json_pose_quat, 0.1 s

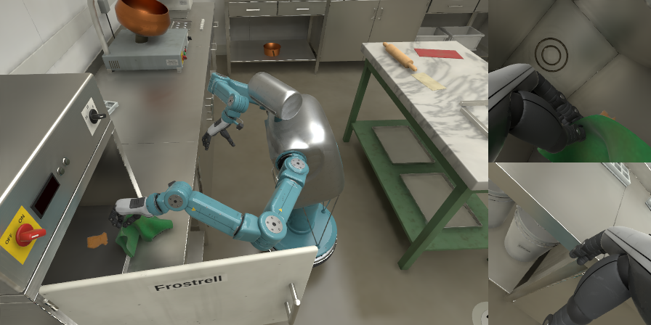R 440 23 923, -10 0 -99, 99 0 -10, 96, tips 15 -12 123, 21 106 124, 4 106 125. L 723 470 1010, 52 6 -85, -85 -8 -52, 0, tips 13 -34 124, 21 -47 125, 7 -49 125. Camera 365 986 1749, -2 -72 -70, -100 4 -1
{"right": {"position": [0.440, 0.023, 0.923], "rotation": [0.035, -0.707, -0.706, 0.036], "gripper": 0.096, "thumb": [0.015, -0.012, 0.123], "index": [0.021, 0.106, 0.124], "middle": [0.004, 0.106, 0.125]}, "left": {"position": [0.723, 0.470, 1.010], "rotation": [0.203, -0.713, 0.647, -0.179], "gripper": 0.000, "thumb": [0.013, -0.034, 0.124], "index": [0.021, -0.047, 0.125], "middle": [0.007, -0.049, 0.125]}}

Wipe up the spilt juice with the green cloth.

{"left": {"position": [0.752, 0.467, 0.991], "rotation": [0.238, -0.709, 0.630, -0.211], "thumb": [0.020, -0.071, 0.107], "index": [0.018, -0.024, 0.112], "middle": [0.005, -0.038, 0.119]}}
